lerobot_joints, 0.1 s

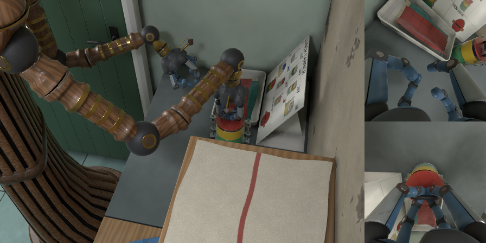R joints 30 38 -59 83 33 -103 -76, 721 -165 955, 0 0 -100, -29 96 0, 3, tips 0 -13 175, 9 0 174, 1 10 175, -10 -1 175. L joints -30 -5 27 107 27 -67 138, 651 115 906, 52 -42 -74, 53 -52 67, 27, tips 0 20 173, 34 0 132, 0 -27 179, -34 0 132. Torso joints 541. Base. Camera 323 -1169 2155, 13 65 -75, 96 -27 -6
{"right_j1.pos": 30.1, "right_j2.pos": 38.4, "right_j3.pos": -59.5, "right_j4.pos": 83.3, "right_j5.pos": 33.1, "right_j6.pos": -102.6, "right_j7.pos": -75.8, "right_grip.pos": 1, "right_thumb_x.pos": 0.0, "right_thumb_y.pos": -12.6, "right_thumb_z.pos": 175.2, "right_index_x.pos": 8.7, "right_index_y.pos": -0.2, "right_index_z.pos": 174.5, "right_middle_x.pos": 0.5, "right_middle_y.pos": 9.8, "right_middle_z.pos": 174.8, "right_ring_x.pos": -9.6, "right_ring_y.pos": -1.0, "right_ring_z.pos": 174.9, "left_j1.pos": -30.1, "left_j2.pos": -5.0, "left_j3.pos": 27.1, "left_j4.pos": 106.7, "left_j5.pos": 27.1, "left_j6.pos": -67.5, "left_j7.pos": 138.0, "left_grip.pos": 14, "left_thumb_x.pos": 0.0, "left_thumb_y.pos": 20.0, "left_thumb_z.pos": 172.5, "left_index_x.pos": 34.3, "left_index_y.pos": -0.1, "left_index_z.pos": 131.8, "left_middle_x.pos": 0.0, "left_middle_y.pos": -27.0, "left_middle_z.pos": 179.2, "left_ring_x.pos": -34.2, "left_ring_y.pos": 0.0, "left_ring_z.pos": 131.8, "t1.pos": 541.2, "forward.pos": 0.0, "left.pos": 0.0, "turn_left.pos": 0.0}

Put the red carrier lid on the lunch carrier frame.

{"right_j1.pos": 30.1, "right_j2.pos": 38.2, "right_j3.pos": -59.6, "right_j4.pos": 82.9, "right_j5.pos": 32.8, "right_j6.pos": -102.0, "right_j7.pos": -76.0, "right_grip.pos": 0, "right_thumb_x.pos": 0.0, "right_thumb_y.pos": -5.8, "right_thumb_z.pos": 171.1, "right_index_x.pos": -4.1, "right_index_y.pos": 0.4, "right_index_z.pos": 166.4, "right_middle_x.pos": -0.2, "right_middle_y.pos": -2.8, "right_middle_z.pos": 166.8, "right_ring_x.pos": 2.8, "right_ring_y.pos": -0.2, "right_ring_z.pos": 167.1, "left_j1.pos": -30.1, "left_j2.pos": -5.0, "left_j3.pos": 27.1, "left_j4.pos": 106.7, "left_j5.pos": 27.1, "left_j6.pos": -67.5, "left_j7.pos": 138.0, "left_grip.pos": 14, "left_thumb_x.pos": 0.0, "left_thumb_y.pos": 21.0, "left_thumb_z.pos": 172.5, "left_index_x.pos": 34.4, "left_index_y.pos": -0.1, "left_index_z.pos": 131.8, "left_middle_x.pos": 0.2, "left_middle_y.pos": -27.0, "left_middle_z.pos": 179.7, "left_ring_x.pos": -34.6, "left_ring_y.pos": 0.0, "left_ring_z.pos": 132.5, "t1.pos": 541.3, "forward.pos": 0.0, "left.pos": 0.0, "turn_left.pos": 0.0}
